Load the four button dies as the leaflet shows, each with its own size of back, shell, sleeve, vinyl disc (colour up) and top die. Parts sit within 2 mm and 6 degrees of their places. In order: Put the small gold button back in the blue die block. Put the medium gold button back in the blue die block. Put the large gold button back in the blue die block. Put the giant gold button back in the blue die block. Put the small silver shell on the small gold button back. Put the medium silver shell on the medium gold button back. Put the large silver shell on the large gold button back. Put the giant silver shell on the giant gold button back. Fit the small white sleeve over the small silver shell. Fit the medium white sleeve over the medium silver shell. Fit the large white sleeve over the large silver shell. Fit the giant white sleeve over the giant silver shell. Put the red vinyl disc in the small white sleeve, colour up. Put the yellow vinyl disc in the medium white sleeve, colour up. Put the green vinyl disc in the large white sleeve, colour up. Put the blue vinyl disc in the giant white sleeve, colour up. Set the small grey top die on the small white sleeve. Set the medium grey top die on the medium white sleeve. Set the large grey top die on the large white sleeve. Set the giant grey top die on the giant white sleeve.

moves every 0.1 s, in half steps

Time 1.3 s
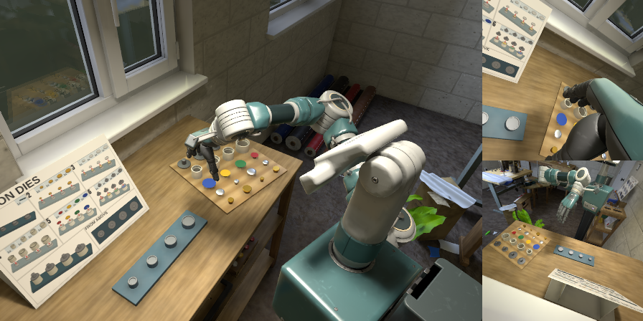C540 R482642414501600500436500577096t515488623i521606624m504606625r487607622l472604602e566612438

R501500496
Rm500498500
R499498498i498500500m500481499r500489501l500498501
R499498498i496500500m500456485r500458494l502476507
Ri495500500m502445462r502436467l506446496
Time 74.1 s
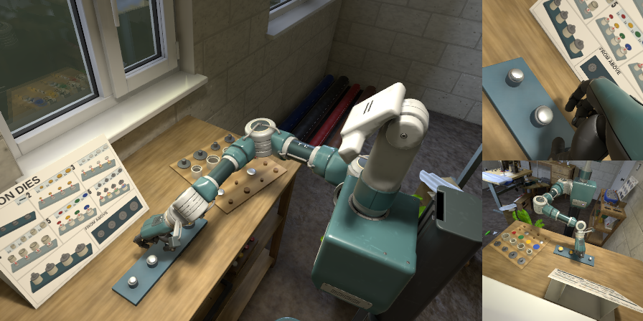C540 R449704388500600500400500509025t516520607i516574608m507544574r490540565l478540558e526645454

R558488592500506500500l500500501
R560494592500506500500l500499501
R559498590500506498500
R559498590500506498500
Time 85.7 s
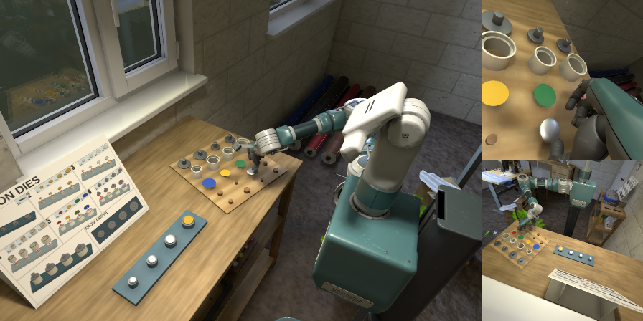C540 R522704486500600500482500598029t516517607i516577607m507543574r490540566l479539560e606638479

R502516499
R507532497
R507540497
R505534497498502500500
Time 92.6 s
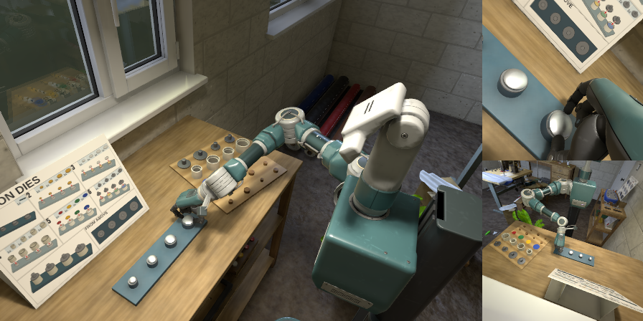C540 R468709421500600500405500530020t517522607i517569608m507545562r490542556l478542551e550646472

Rt500498500
Rt500497500i500502500
R501496496t500497500i500503500
R501488496t499495500i499507500m500499504r500498502l500499501
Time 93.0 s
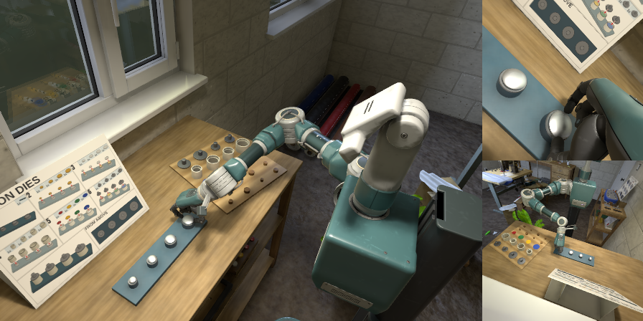C540 R468709421500600500405500530024t517519607i517571608m507545562r490542556l478542551e550646472

R500478498t499497500m500499506r500498506l501498505
R500472498l500498503
R500474498m500500506l501498505
R500482498m500500505r500500502l500500503
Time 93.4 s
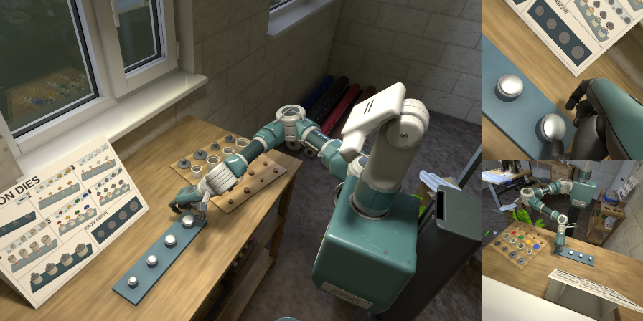C540 R468704421500600500405500530030t516516607i516577608m507544569r490540562l478540555e550644472

Rm500499505r500500502
Rr500500502l500500502
Rr500500502
Rr500500502
Rr500500502l501500501
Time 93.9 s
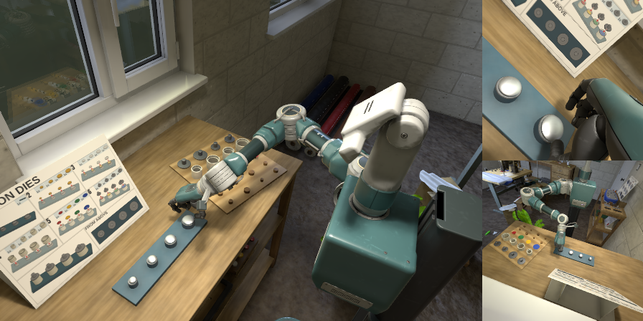C540 R468703421500600500405500530029t516516607i516577608m507543574r490540565l478539559e550643472

hold
hold
R500498498
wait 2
Rt500500501i500501502
Rt501496508i498507510
Rt501487515i498517515
Rt498477515i499522513
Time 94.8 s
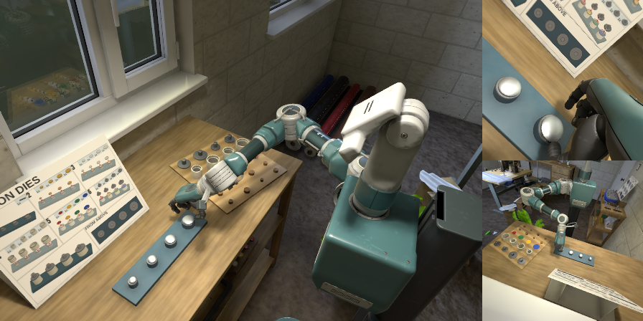C540 R468703421500600500405500530038t517512615i514586619m507543574r490540566l479540559e550643472

Rt499477508i501516506
Ri501509501
Rt500493499i501504499
R500500498
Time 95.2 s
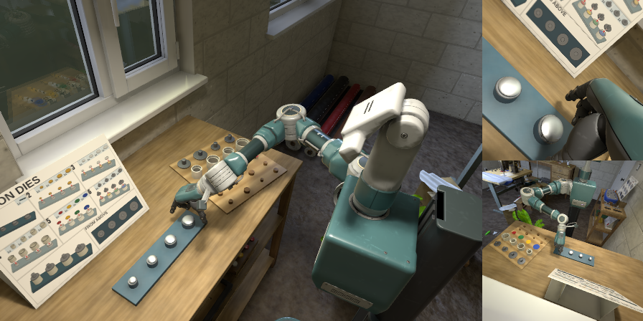C540 R468703421500600500405500530069t516490624i515604624m507543574r490540566l479540559e550643472

hold
Rt500501500i500499500
R501486504t500506502i500494501
R501470515t500511501i500489500
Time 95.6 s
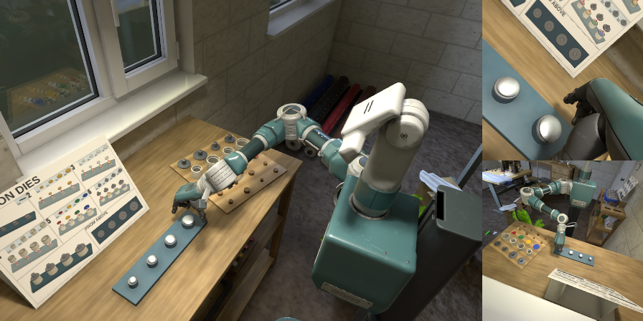C540 R468702422500600500405500530066t516490624i515598626m507543574r490540566l479540559e550643472

R502464542t500515501
R504472571500502500500
R504480596500504500500t500510499i500494499
R503488601502506500500t500510500
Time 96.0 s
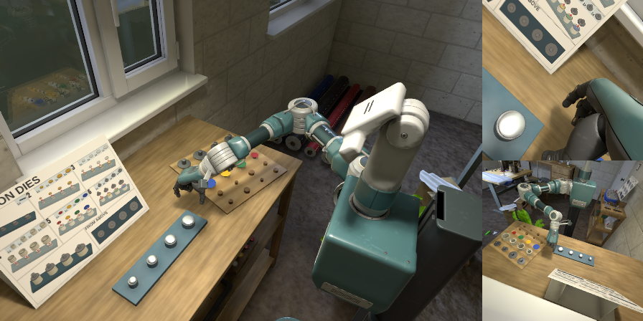C540 R468696437500600499405500532044t516507624i515587625m507543574r490540566l479540559e559639476

R502492603502506500500t500505500i500494500
R503496601502506500500t500505500i500495500
R502498603500506500500i500495500r500500499
R503502601t500499500i500499500r499500500
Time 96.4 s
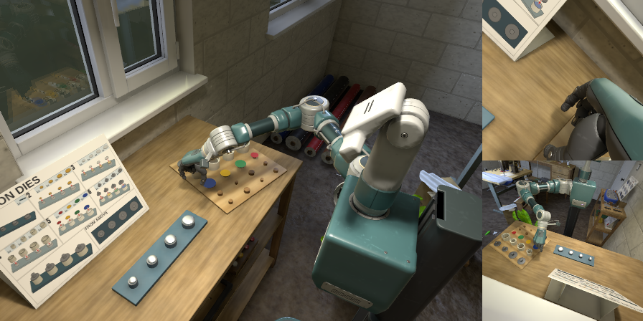C540 R468696459500600500406500535035t516513624i515581625m507543574r490540566l479540559e568638479

R503506601502504500500t499500500i500499500r500500501e525492506
R505508600502506500500t500505500i500494500m500500499r500500499l500500499e522496503
R503512583t499500500i500499500m499500500r501500500l500499500
R504520561500504500500t500501500
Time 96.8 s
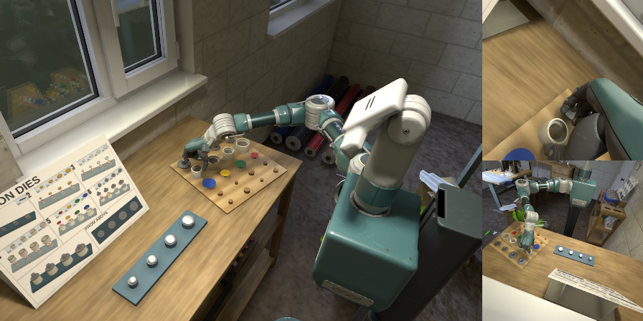C540 R469698478500600500407500538032t515514624i515578625m506543573r490540566l479539559e573638480

R503520532t500499500m500500501r500500501l500500501
R502506511
R500500498502500500500
hold
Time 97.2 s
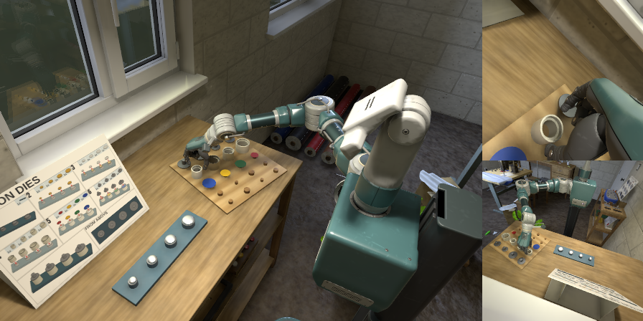C540 R469700481500600500408500539033t515514624i515580625m506543574r490540566l479539560e573639480

hold
R501506496
R499518496
R499526496
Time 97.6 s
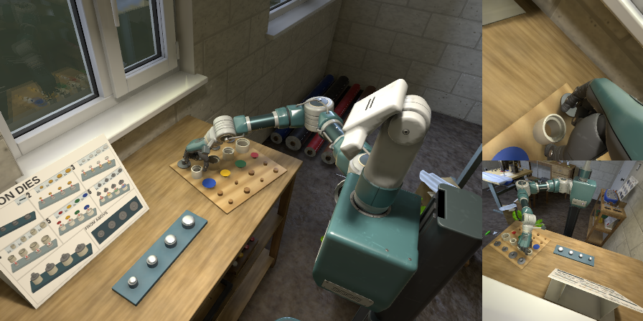C540 R469701481500600500408500539033t515514624i515580625m506543574r490540566l479539560e573639480

R501526496t500501500i500499500
R501518496t500505500i500495500
R502514499
R500508498t500505500i500495500
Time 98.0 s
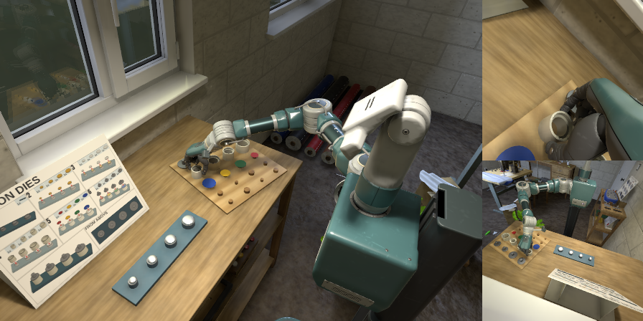C540 R469706480500600500408500539027t515518624i515576625m506543574r490540566l479539560e572641480

Rt500504500i500496500
Rt500504500i500496500
Rt499500500i500496500
Rt500504499r500500499l500500499
Rt501509498i501492498m500500497r500500497l500500497
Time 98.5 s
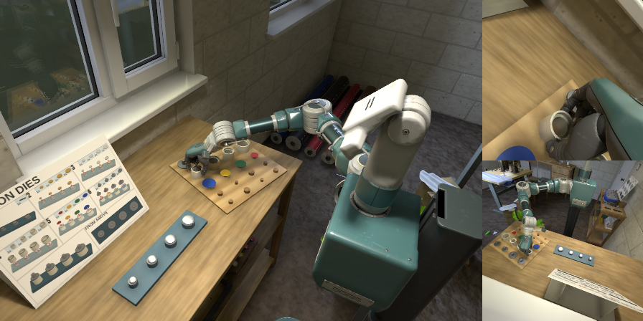C540 R468707480500600500408500539024t515519625i515573625m506543574r490540566l479539560e572641480

Rt501515497i501487497l501500497
Rm500500497r500500497
Rm500500497r500500497l501501497
Rt501508499i501492499m500500497r500500497
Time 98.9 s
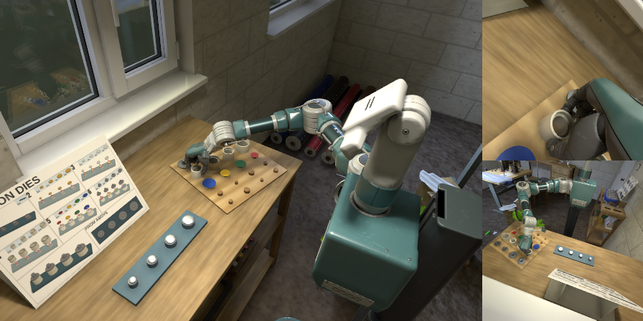C540 R468707480500600500408500539022t515521624i515572625m507543571r490540563l479540556e572641480

Rt501505499i501495499m500500497r500500497
R501482496m500500497r500500497l500500498
R500458492t500506499m500500497r500501498
R493438470m500501498l500501498
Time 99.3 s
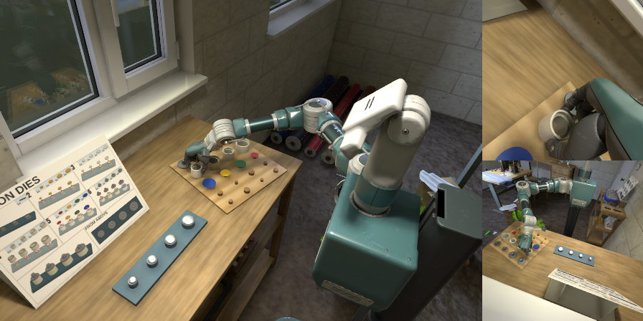C540 R468703480500600500408500539023t515520624i515573625m507543567r490540559l479540553e572640480

R485432441
R475440416m500501499r499501499
R470456400500496498500i501494499
R468474392500494498500
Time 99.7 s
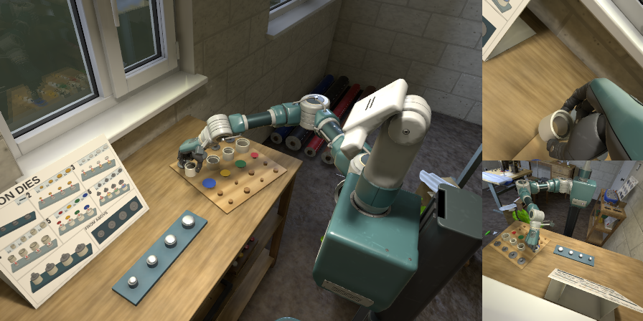C540 R465692468500600500408500539024t515520624i515573625m506544565r490541558l479541552e567637479

R469484388500492500500r500501500e444490485
R471490388500490500500e439496479
R471496388500488500500e440498477
R469498388498488500500
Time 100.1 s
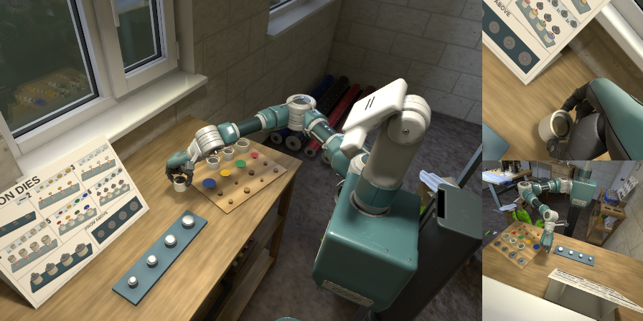C540 R459689446501600501406500533024t515520624i515573625m506545565r490542558l479541552e554636475

R469502388498488500500
R469496388500488500500
R471498388500488500500
R471498388500490502500
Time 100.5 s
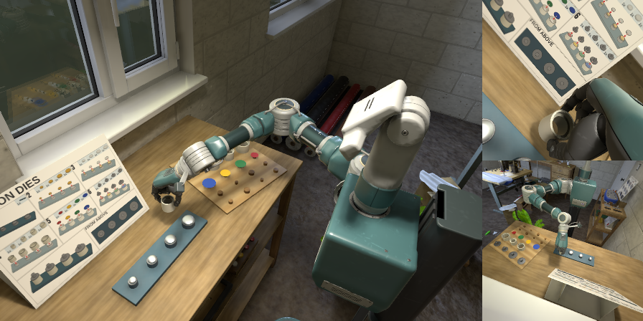C540 R451690421501600500403501524024t515520624i515573625m506545565r490542558l479541552e540636467

R469500388500490502500
R469500388500488500500
R469498388500488500500
R471498388500490500500
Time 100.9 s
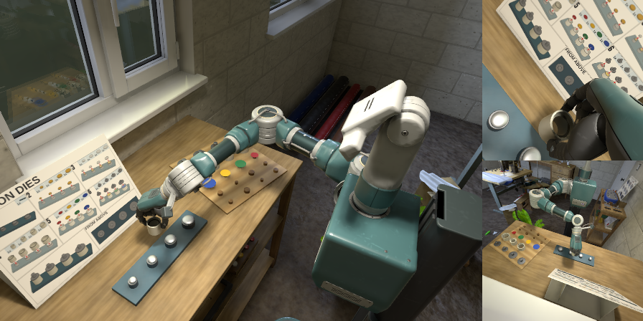C540 R445690399501600500401501516024t515520624i515573625m506545565r490542558l479541552e526637455

R471498390500490502500
R471500390500490502500
R470500392500490500500
R476500404500492500500
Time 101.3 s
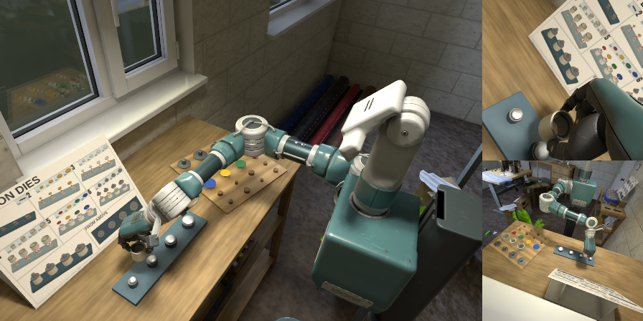C540 R439690377501600500400501509024t515520624i515573625m506545565r490542558l479541552e514637440

R481498424
R490498455t501506500
R496498481
hold
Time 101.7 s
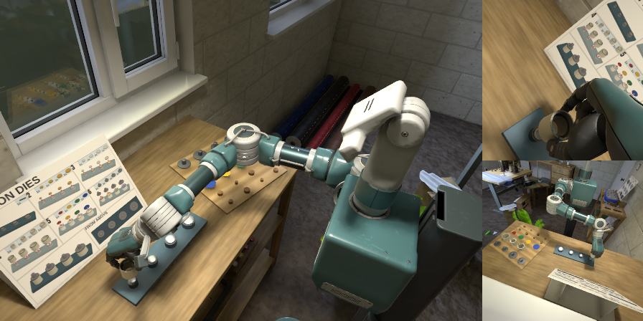C540 R436690366501600500400501507024t515520624i515573625m506545565r490542558l479541552e510637431

hold
hold
hold
R502516499
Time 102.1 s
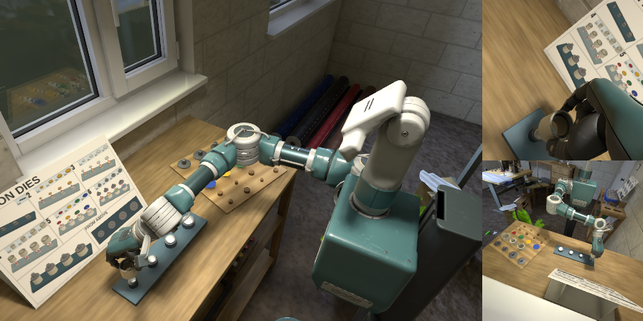C540 R436690366500600500400500507024t515520625i515573625m506545565r490542558l479541552e510637431

R502532499
R502546500
R502546499
R502538499
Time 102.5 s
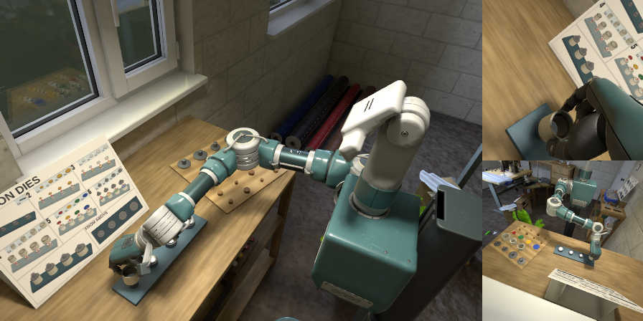C540 R436699366500600500400500507024t515520625i515573625m506545565r490542558l479541552e510641431

R502526499
R502518499
R502518499
R500518498
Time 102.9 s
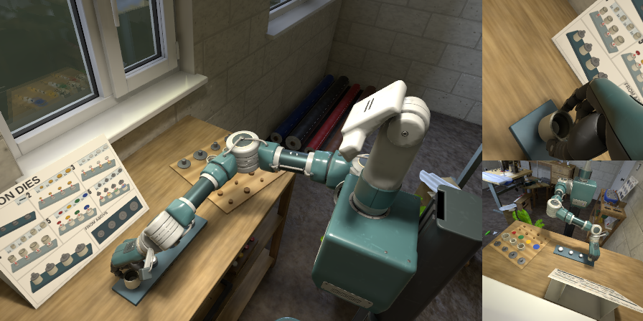C540 R436703366500600500400500507024t515520625i515573625m506545565r490542558l479541552e510644431

R500518498t501505499i500496500
R502514499t500502500i500499500
R502510499t500499500i500501500
R502506500t500498500
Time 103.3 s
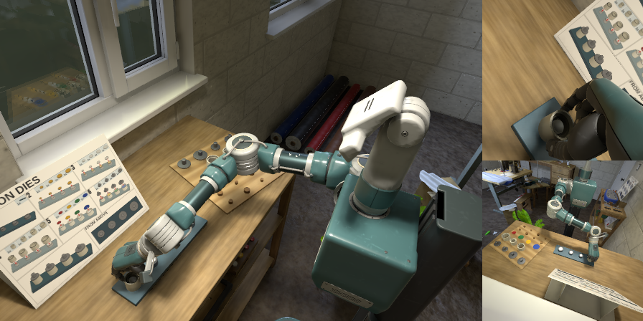C540 R436706366500600500400500507025t516519625i515574625m506545565r490542558l479541552e510645430

Rt500498500i500502500
Rt500497500i500502500
Rt500496500i500504500
Rt500496500i500503500m500499503r500500502l500499502
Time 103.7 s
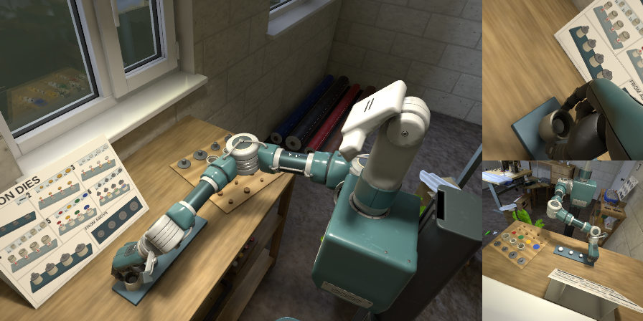C540 R436706366500600500400500507029t515517625i515576625m506545565r490542558l479541552e510646430

Rm500500506r500500503l501498503
R502494499i500501500m500499507r500500504l501498503
R503476505m500500506r500498505l501498503
R506456516t500498500i500503501
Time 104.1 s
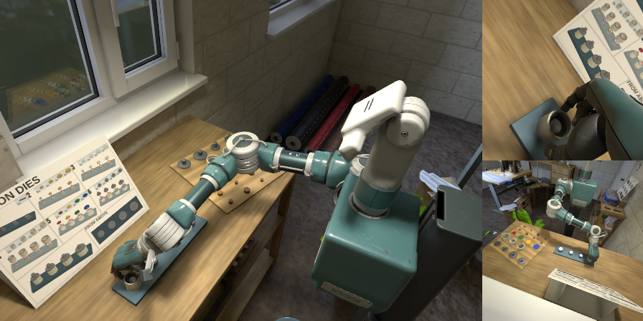C540 R436703367500600500400500507032t515514625i515579625m507544573r490541563l479539556e510645431

R520448546t500496500i500505501r500499503l500500502
R534454574i500504500r500500502e538480573
R543466597500502500500l500500501
R546482601500506498500l500500501
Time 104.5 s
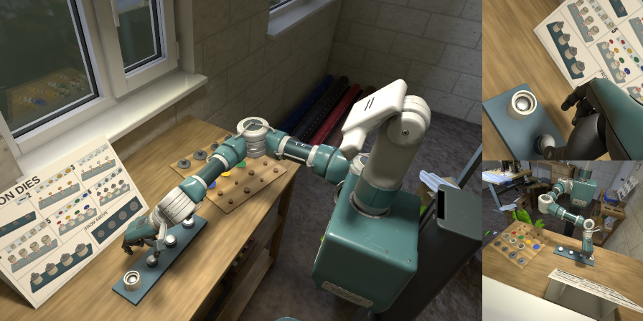C540 R443695383500600500400500508038t515510625i515583625m506544574r490540566l479538558e517640444

R547490604500508498500l500500501
R546494601500510500500
R545498603500510500500l500501501
R546500601500512498500
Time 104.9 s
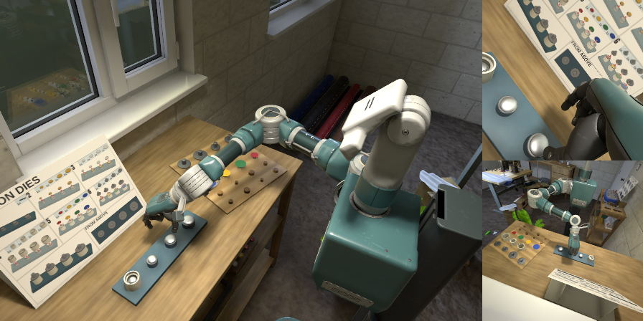C540 R452694404500600500401500515039t515510625i515583625m506544574r490540566l478539559e531638460

R545500603500514498500
R546498601500514500500
R545500603500512500500
R546500601500512498500
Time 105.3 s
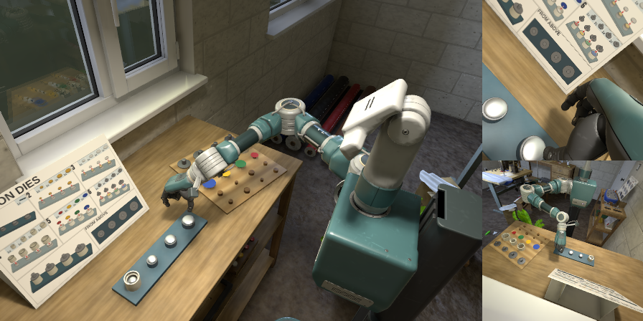C540 R461694426500600499403500524039t515510625i515583625m506544574r490540566l478539560e548638471

R545500603502514499500
R546498601502514500500
R547498604500512500500
R547500604500512500500
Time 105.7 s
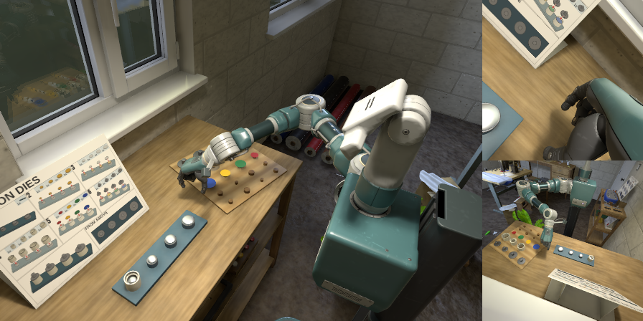C540 R471694447500600499406500533039t515510625i515583625m506544574r490540566l478539560e565637478

R545500603500514498500
R544500601502514499500
R545498603502514500500
R547498604500514500500
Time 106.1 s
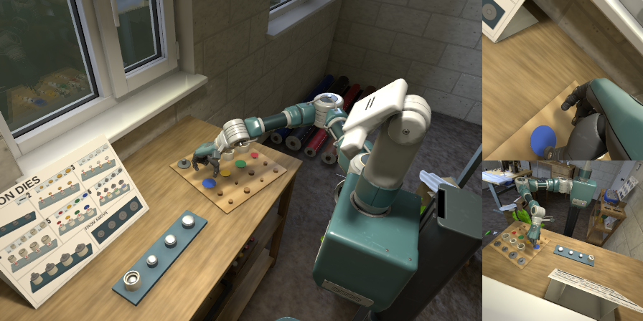C540 R480694469500600500409500542039t515510625i515583625m506544574r490540566l478539560e580636481

R547500604500514500500
R546500601500512500500
R546502601502512500500
R545502603502512499500
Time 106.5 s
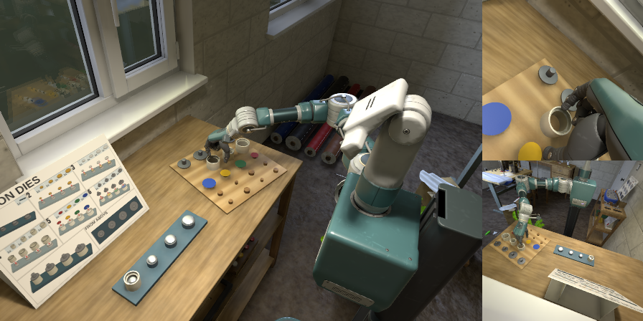C540 R489695490500600500413500550039t515510625i515583625m506544574r490540566l478539560e592636481

R546508601500510498500e535492498
R545512597500508500500
R535520576502506500500
R527524552502504500500
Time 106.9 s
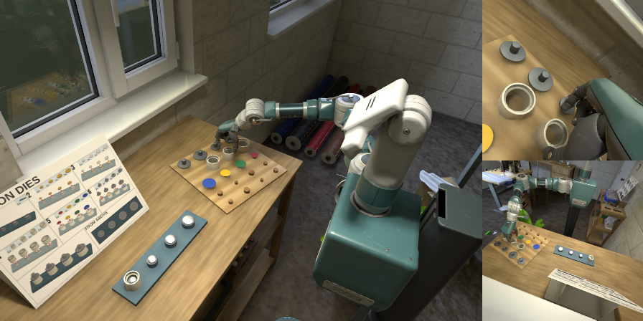C540 R496697507500600499416500554039t515510625i515583625m506544574r490540566l478539560e598635481

R513516524
R506506508
hold
hold
R501510494
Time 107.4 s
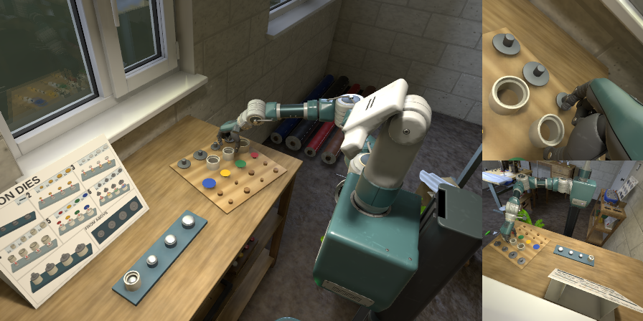C540 R498700510500600500416500555039t515510625i515583625m506544574r490540566l478539560e598636481

R501522494
R501528494
R501524496500502500500t500502500i500497500
R501518496t500504500i500495500
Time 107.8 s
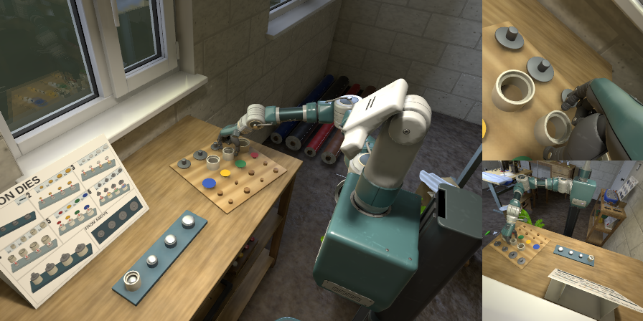C540 R498705510500600500417500555038t515510625i515583625m506544574r490540566l478539560e598637481

R501512496i500495500
Rt500504500i500495500
Rt500504500i500495500
Ri500495500
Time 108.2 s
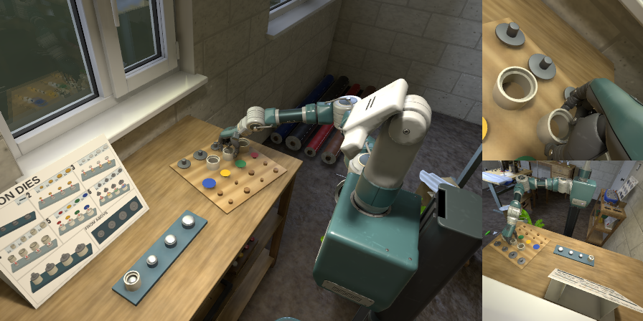C540 R498706510500600500417500556030t515515625i515576625m506544574r490540566l478539560e597637481

Rt500504500i500495500
Rt500502500i500498500
Rt500508499i500493499m500500499r500500498l501500499
Rt500513498i501488498m500500497r500500497l501500497
Rt501515497i502486497
Rt501516497i502484497m500500497r500500497l501500497
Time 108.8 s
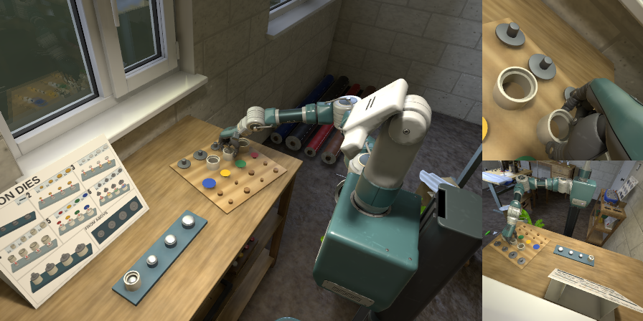C540 R498706510500600500417500556027t515517624i515574625m507544571r490540563l479539557e597637481

Rm500500497r500500497l501500498
R501494496m500500497l500500498
R499474494m500500497r500500497l500500498
R495448486
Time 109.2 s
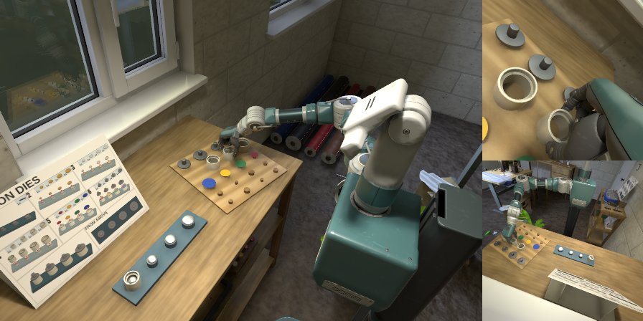C540 R498705510500600500417500556026t515518624i515574625m507544568r490540560l479540555e598637481

R483432461m500500497r500501497l500501498
R471430431500498500500
R461444406500496500500
R457462395500494500500m500501498r500501498l500501498
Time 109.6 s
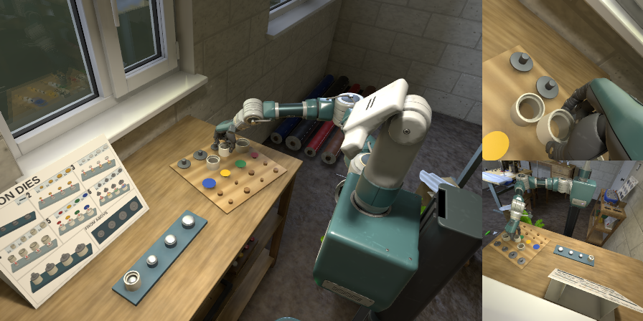C540 R493692498500600500416500555026t515518624i515574625m507544565r490541558l479541553e596635481

R455480388500490500500e458492504
R457488389500488500500
R457494387500486500500m500500499r499502499
R455498387500484500500
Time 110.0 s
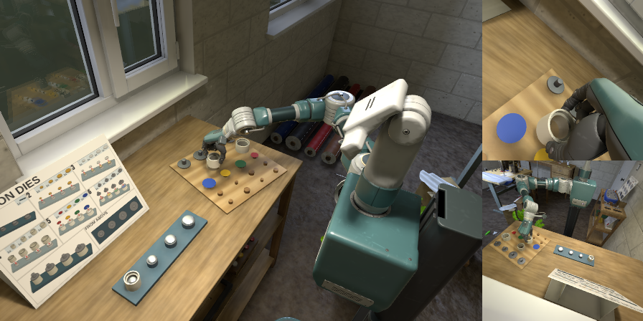C540 R485689479500600500413500549027t515518624i515574625m507545563r490542556l478541551e587634481

R455500387498484500500
R455500387498484500500
R455498387500484500500e426496491
R455498387500484500500
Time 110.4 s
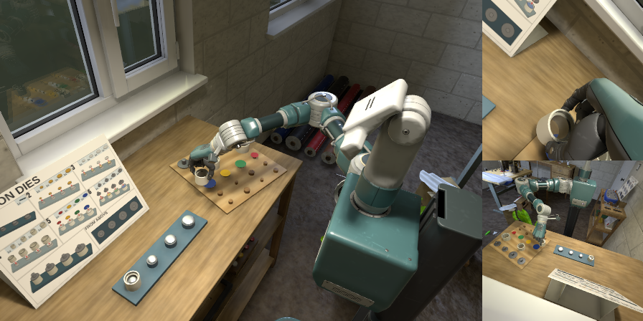C540 R475690453500600500407500538027t515518624i515574625m507545563r490543556l478541551e572635480

R455496387500484500500
R457500389500486500500
R457500389500486502500
R457500389500484502500
